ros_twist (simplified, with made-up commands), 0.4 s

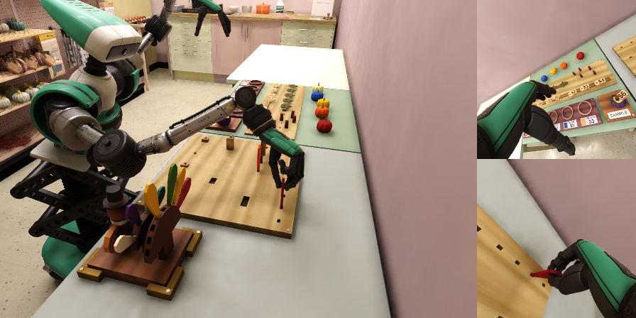R 728 -457 75, -4 -35 -94, 97 -23 4, 3, tips 15 35 125, 25 53 126, 6 54 126, -10 40 66, -22 39 60. L 519 196 312, 0 0 -100, -100 0 0, 96, tips 15 12 123, 21 -106 124, 4 -106 125, -13 -107 122, -28 -104 102. Base. Camera 602 -1051 502, 2 86 -52, 100 -1 2

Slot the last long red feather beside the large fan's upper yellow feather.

right_twist: {linear: {x: 0.000, y: -0.001, z: 0.019}, angular: {x: 0.00, y: 0.00, z: 0.00}}
right_gripper: {position: 0.000}
right_thumb: {thumb_x: 0.004, thumb_y: 0.038, thumb_z: -0.016}
right_index: {index_x: -0.006, index_y: -0.013, index_z: -0.007}
right_middle: {middle_x: -0.002, middle_y: -0.011, middle_z: -0.009}
right_ring: {ring_x: 0.000, ring_y: 0.000, ring_z: -0.008}
right_little: {little_x: 0.002, little_y: 0.000, little_z: -0.008}
left_twist: {linear: {x: 0.000, y: 0.000, z: 0.000}, angular: {x: 0.00, y: 0.00, z: 0.00}}
left_gripper: {position: 0.096}
left_thumb: {thumb_x: 0.000, thumb_y: 0.000, thumb_z: 0.000}
left_index: {index_x: 0.000, index_y: 0.000, index_z: 0.000}
left_middle: {middle_x: 0.000, middle_y: 0.000, middle_z: 0.000}
left_ring: {ring_x: 0.000, ring_y: 0.000, ring_z: 0.000}
left_little: {little_x: 0.000, little_y: 0.000, little_z: 0.000}
cmd_vel: {linear: {x: 0.000, y: 0.000}, angular: {z: 0.000}}
